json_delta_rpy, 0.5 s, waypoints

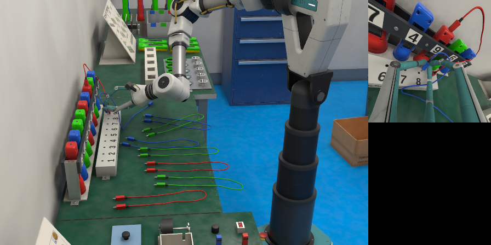R 557 -495 93, 62 -67 -42, -66 -73 18, 6, tips 0 -15 199, 6 2 198, -6 3 198. Base. Camera 1041 1111 863, -41 -79 -45, -89 46 0

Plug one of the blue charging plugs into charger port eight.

{"arm": {"position": {"x": 0.2, "y": -5.9, "z": -24.9}, "rotation": {"roll": 1.7, "pitch": -1.3, "yaw": -1.1}, "thumb": {"thumb_x": 0.0, "thumb_y": 20.5, "thumb_z": -7.0}, "index": {"index_x": -11.1, "index_y": -10.7, "index_z": -6.1}, "middle": {"middle_x": 12.0, "middle_y": -12.6, "middle_z": -7.0}}, "base": {"forward": 0.0, "left": 0.1, "turn_left": 0.0}}
